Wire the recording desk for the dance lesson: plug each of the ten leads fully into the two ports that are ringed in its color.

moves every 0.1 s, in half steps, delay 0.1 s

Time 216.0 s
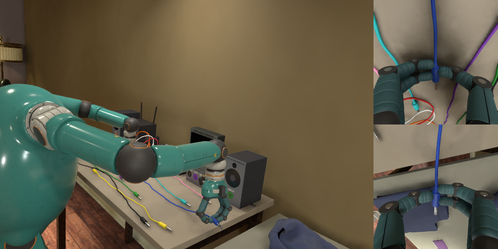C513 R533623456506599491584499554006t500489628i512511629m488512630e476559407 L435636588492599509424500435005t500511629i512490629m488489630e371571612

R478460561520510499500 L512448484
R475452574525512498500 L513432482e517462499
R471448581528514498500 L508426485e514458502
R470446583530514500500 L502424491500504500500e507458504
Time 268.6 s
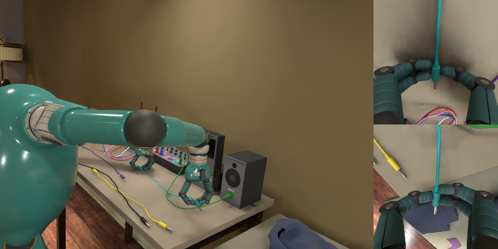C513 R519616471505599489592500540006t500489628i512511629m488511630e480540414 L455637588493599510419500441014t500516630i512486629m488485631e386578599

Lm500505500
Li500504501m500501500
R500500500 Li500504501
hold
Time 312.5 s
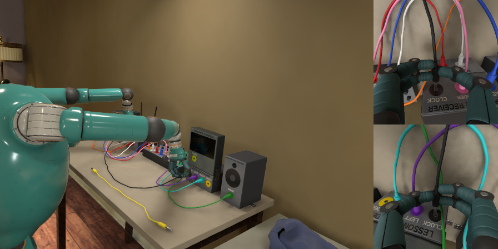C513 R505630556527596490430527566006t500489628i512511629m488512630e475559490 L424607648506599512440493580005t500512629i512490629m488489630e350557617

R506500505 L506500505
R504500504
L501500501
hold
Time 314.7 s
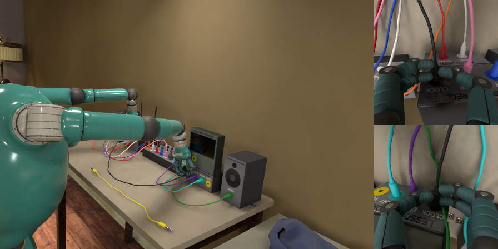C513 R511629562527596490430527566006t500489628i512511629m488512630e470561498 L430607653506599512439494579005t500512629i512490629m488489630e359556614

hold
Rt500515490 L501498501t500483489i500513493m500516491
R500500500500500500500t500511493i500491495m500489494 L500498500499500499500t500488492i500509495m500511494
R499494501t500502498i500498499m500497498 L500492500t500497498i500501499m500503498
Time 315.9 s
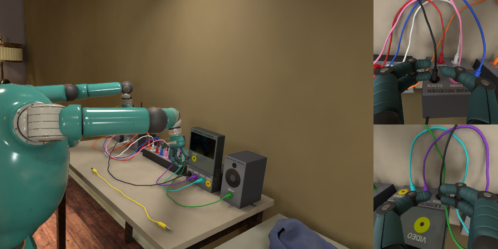C513 R502614555526596490439524575015t500484629i512515630m488515631e477550487 L422597645506599513428495570014t500516629i512485631m488485631e347552618

R489488431506536500500 L484506443501464499500
R494498431507538501500 L486510443499464499500
R496502429507538501500 L488512441499464499500
R496498429506538500500 L488510444500464497500
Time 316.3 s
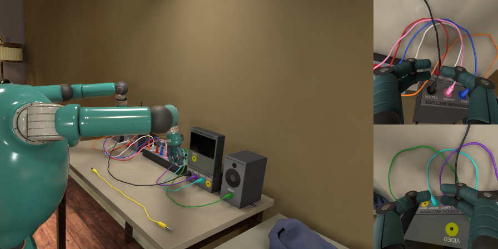C513 R499610541523597488460520589015t500484629i512515630m488515631e482547473 L418598632503599514413496549014t500516630i512485631m488485631e342553619

R496498429506538500500 L488510444501464499500
R496500429507538501500 L486510443500464500500
R497500428507536501500 L488510441499464499500e500494500
R496500429506536500500 L489510443500464497500e500484500
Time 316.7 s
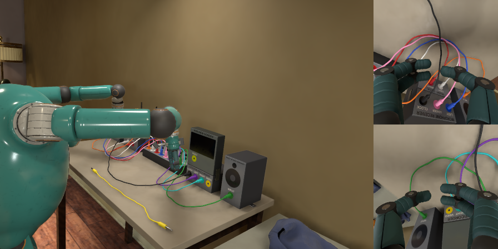C513 R498610526520597487487515598015t500484629i512515630m488515631e485546458 L415601619500599514403497524014t500516630i512485631m488485631e341556619

R496498429506538500500 L488508444500464497500e503492500
R496500429507538501500 L489510443499464499500e508504499
R496502429506536502500 L489510443499464499500e510496498
R496500429506536500500 L489510443501464499500e510486498
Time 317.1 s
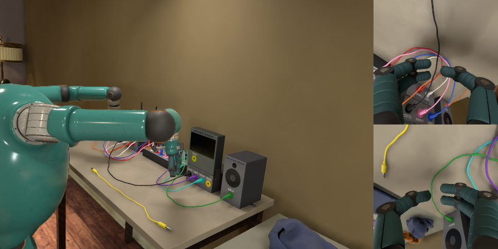C513 R497610512517598487511511599015t500484629i512515630m488515631e485545443 L413603608498599513400498501014t500516630i512485631m488485631e341554619

R496498429506538500500 L488510444501464499500e510492498
R496500429507538501500 L486512443499464499500e514506499
R496500429507538501500 L486512443500466497500e515510498
R496508429506536500500 L489520443500466497500
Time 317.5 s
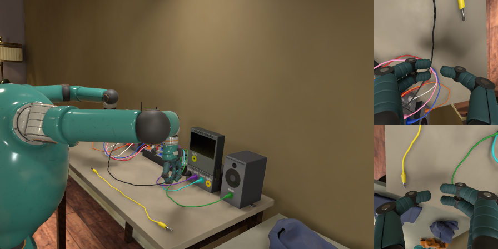C513 R496610495513598488541506591015t500484629i512515630m488515631e482542428 L410605594495599512404499471014t500516630i512485631m488485631e344553619

R495520427506534500500 L488530441500468497500
R495540424504530501500 L488550438499470499500
R495552424504526501500 L489562440499474499500
R496556429503524500500 L489564445500478500500
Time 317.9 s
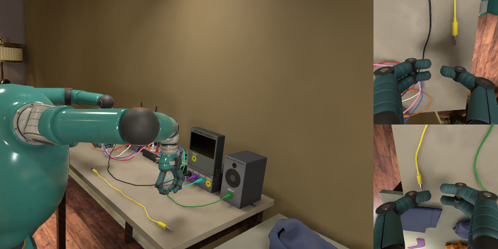C513 R495614479510599490563502578015t500484629i512515630m488515631e475539414 L407612582494599510414500449014t500516630i512485631m488485631e348558617

R498554439503520500500 L489558453500482500500
R497540458503514500500 L492542464498488499500
R498524475503508500500 L494526479499492499500
R499510489 L499512492
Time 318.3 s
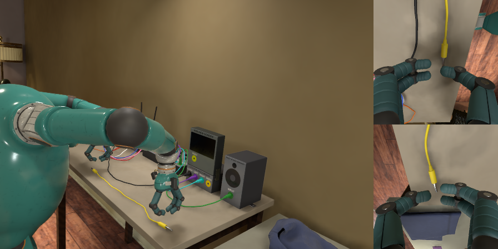C513 R494626466508599491574500567015t500484629i512515630m488515631e470538405 L405625571492599509421500438014t500516630i512485631m488485631e352567615

R498504496
L500500500
R500500500
hold
R497504503500496500500 L498504496
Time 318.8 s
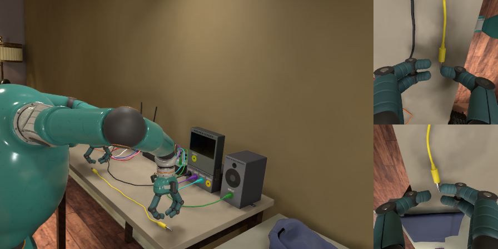C513 R494627465508599491575500566015t500484629i512515630m488515631e470538404 L404626570493599509423500437014t500516630i512485631m488485631e352568615

R493510507500490500500 L498512490
R488520513500482500500 L499524483503498500500
R486526519499476499500 L500532479503496500500
R485532516500480500500 L499534483
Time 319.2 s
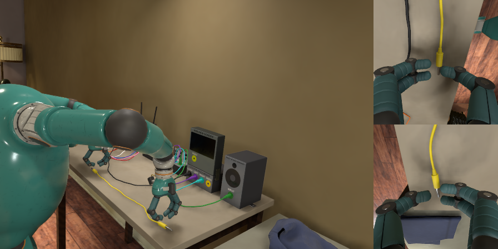C513 R492630467509599492568500573015t500484629i512515630m488515631e470539405 L404630567492599510423500436014t500516630i512485631m488485631e353570614

R491534510500486500500 L499532492
R496530504 L500526497
R499524502 L501522498
R500516500 L501514499
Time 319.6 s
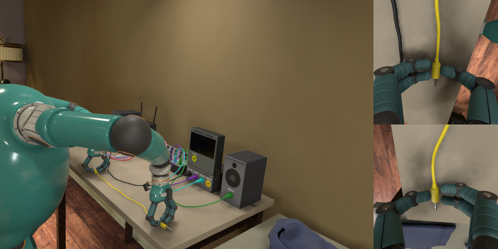C513 R491636469510599492561500579015t500484629i512515630m488515631e473543408 L404636566492599510424500435014t500516630i512485631m488485631e354575612

R500510500 L500508500
Ri500500501
Li500500501
hold
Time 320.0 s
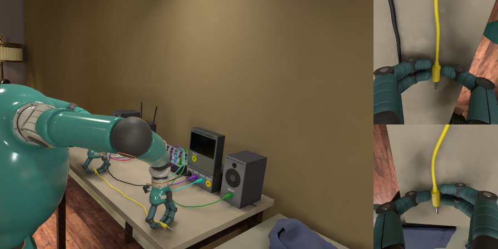C513 R491638469510599492561500579014t500484629i512515629m488515631e473544408 L404637566493599510424501435014t500516629i512485630m488485631e354576612

hold
Rt500505501i500496502m500495500 Lt500495500i500504501m500505500
Rt500505500i500496501
Rt500505500m500495500 Lm500505500
Rt500499500i500501501m500499500 Lt500501500i500499501m500501499
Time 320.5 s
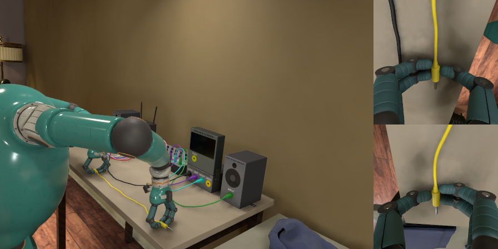C513 R491638469510599493561500579010t500486630i512512630m488513631e473544408 L404637566493599510424501435009t500514630i512488629m488487631e354576612

Rt500506496i500496498m500494496 L499504499t500494496i500504498m500506496
Rt500512492i500491495m500489493 Lt500488491i500509495m500511493
Rt500517488i500487493m500485491 Lt500483488i500513493m500515491
Rt500516489i500487493
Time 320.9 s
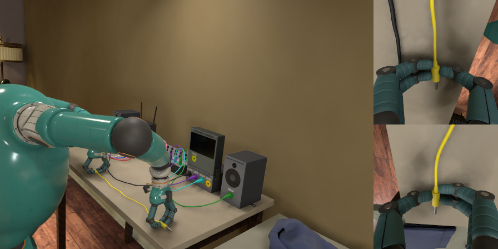C513 R491638469510599493561500579007t500487629i512511629m488512630e473544408 L404638566493599510424501435007t500512628i512488629m488488630e354576612

Lt500485490
Rm500485492
Li500513494
Lt500485490m500515492
hold
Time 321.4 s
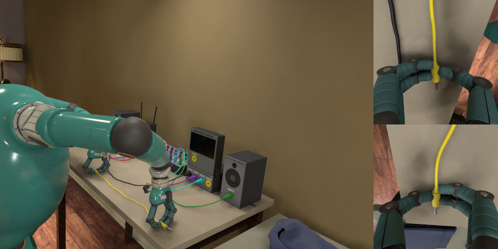C513 R491638469510599492561500579006t500488628i512511629m488512630e473544408 L404638566493599510424501435006t500512628i512489629m488489630e354576612

R500498500 L499498499
R496492502 L501494496
R493480507 L505484494
R491466511500498500500 L511470491
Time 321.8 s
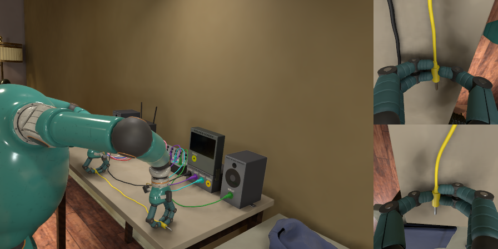C513 R490638469510599492561500579006t500488628i512511629m488511630e473544408 L404637565492599510424500435006t500512628i512489629m488489630e355576612

R490452518500494500500 L515454489500504500500
R493436526503490500500e497472503 L518440489500508500500t500484489i500513493e528456498
R502426531503484500500 L522430493500514500500e531428501
R511418536504476501500 L525422498500520500500e527422500
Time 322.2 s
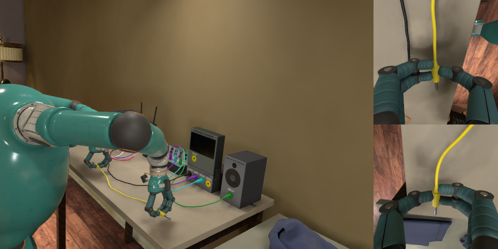C513 R488629472510599493559500581006t500488628i512511629m488511630e472540408 L407630563493599510422500437006t500512628i512489629m488489630e359570611

R517416541504470501500 L526418504500524500500e520430499
R523412544507466501500 L525414508499530501500e514420499
R527414545507464501500 L525414511499532502500e510422498
R530418545508464499500 L526412510499534501500e507430493
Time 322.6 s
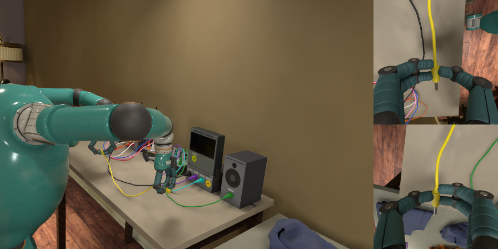C513 R492609481511599500540496592006t500488628i512511629m488511630e472535409 L412610563495599511412501453005t500512628i512489630m488489630e364553612

R530430548507464498500 L526416510500534503500e504428490
R532442552506464500500 L528420511500534500500e504432490
R535460555507464501500 L528436511499532501500e505456491
R538474560507464501500 L528452511499532502500
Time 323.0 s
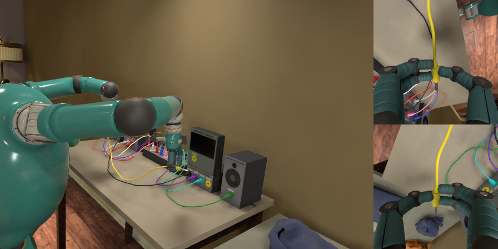C513 R498593492510599508514491599006t500488628i512511629m488511630e474533414 L418591565498599512403501477005t500512628i512489630m488489630e365538610

R539480561507464498500 L530468511500532500500
R538490563507464498500 L532488512500534500500
R539490561508464499500 L532498512500534500500
R539488561508464499500 L532504512500534500500
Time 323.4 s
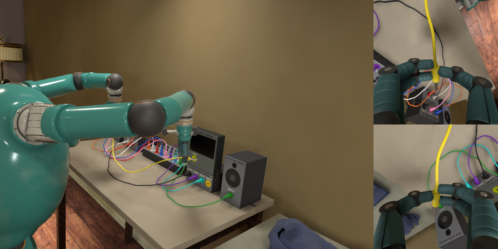C513 R505589503507599514490486599006t500488628i512511629m488511630e480536425 L424584567500599512400500497005t500512628i512489630m488489630e367535608

R538494560507464498500 L532508512500532500500
R535502557507466498500 L532508512499532501500
R530520551506468500500 L532508512499534501500
R525540541506470500500 L532508512500534500500
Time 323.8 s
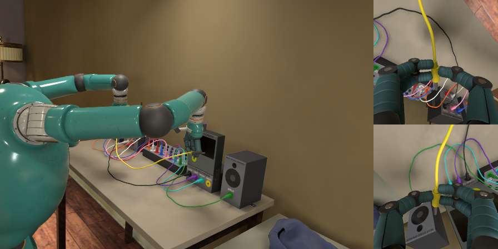C513 R514587518502598522462480590006t500488628i512511629m488511630e483540437 L432585570503599511403500525005t500512628i512489630m488489630e369537607

R519564533506472500500 L532508512500534500500
R513582525507476498500e505536518 L532508512500534500500
R508596518506480500500e502540513 L532508512500534500500
R505600515504480498500 L532508512499534501500
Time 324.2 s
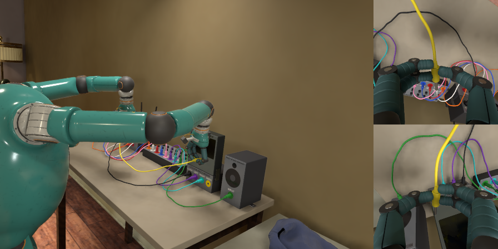C513 R518600526497597526444477579006t500488628i512511629m488511630e485547444 L439587573506599510413500549005t500512628i512489630m488489630e372539606

R505598515504482498500 L532506512499532502500
R508592515503486500500 L532508512500532500500
R509574514503490500500 L529506510500530500500
R511554512 L522504509500524500500
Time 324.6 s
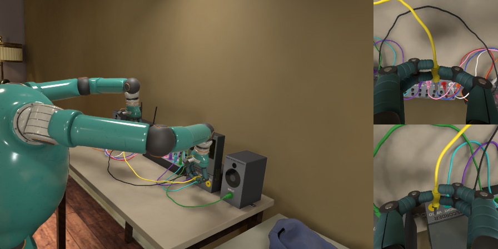C513 R520621529494596528434475571006t500488628i512511629m488511630e485558449 L446588576508599509427500569005t500512628i512489630m488489630e374541604

R509538508500498500500 L516502506500518500500
R506524505 L510502504498512499500
R503512503 L506502502499506499500
R501504501 L503500503500502500500
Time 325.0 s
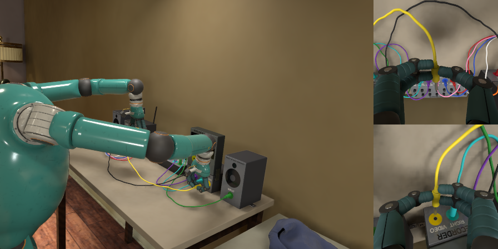C513 R522630532493596528432474569006t500488628i512511629m488511630e485563453 L450589577509599507438500578005t500512628i512489630m488489630e376541603

L500500500
hold
hold
hold
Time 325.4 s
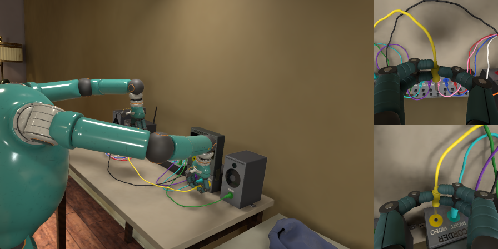C513 R522630532493596528432474569006t500488628i512511629m488511630e485563453 L450589577509599507439500579005t500512628i512489630m488489630e376542603

R503498503501500499500
R507496507501498499500
R510496509
R513498512501498499500
R515500513
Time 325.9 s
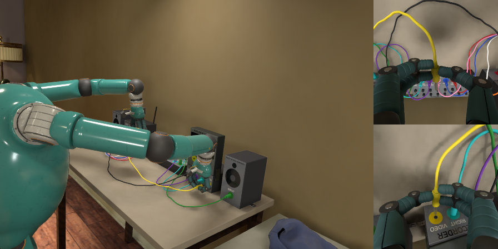C513 R523630533493596529431475568006t500488628i512511629m488511630e485563455 L450589577509599507439500579005t500512628i512489630m488489630e376542603

R515498513
R515498513
R516500515
R518500516
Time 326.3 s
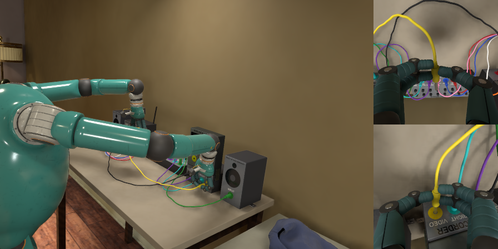C513 R526630536494595529431475568006t500488628i512511629m488512631e484564460 L450589577509599507439500579005t500512628i512489630m488489630e376542603

R518500516
R518500516
R521498516
R521500516
